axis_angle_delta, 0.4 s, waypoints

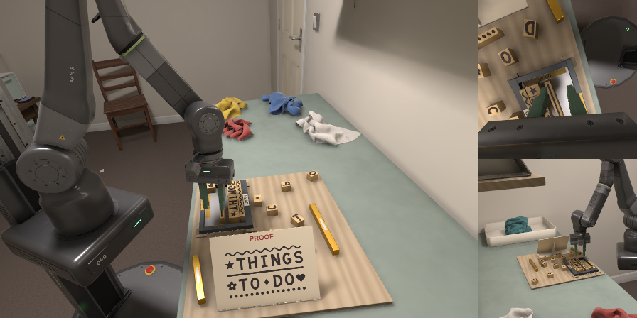R 385 134 70, 3 -14 -99, -97 -22 1, 33. Base. Camera 681 -294 519, -38 76 -53, 92 39 -9

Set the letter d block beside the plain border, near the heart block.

position: 5.7 -8.4 -0.4; rotation: -0.51 -0.08 -0.86 13.1
base: 0.0 0.0 0.0
